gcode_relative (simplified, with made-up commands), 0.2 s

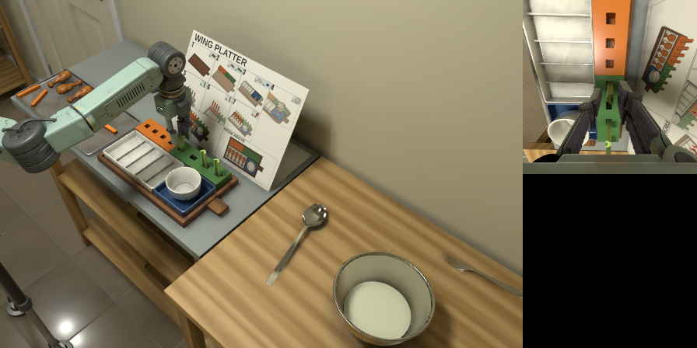R 636 -409 101, 0 0 -100, 100 2 0, 27. Base. Camera 28 -1244 1035, 51 45 -74, 66 -75 0

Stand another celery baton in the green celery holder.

G91 G1 X-0.5 Y-0.2 Z-3.3
